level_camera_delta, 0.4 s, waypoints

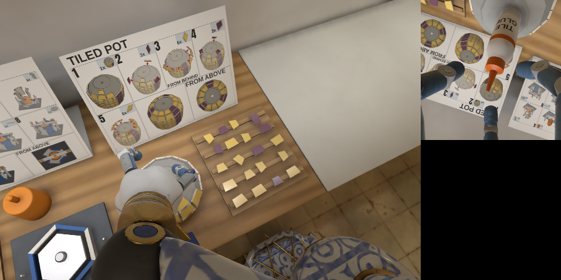R -80 437 124, -14 82 56, -98 -2 -22, 67, tips 0 -42 147, 36 20 147, -36 21 147. Base. Camera 713, 5 91 40, 100 -5 0

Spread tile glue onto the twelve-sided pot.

R496505495572501514499t500500500m500500500 B500500500
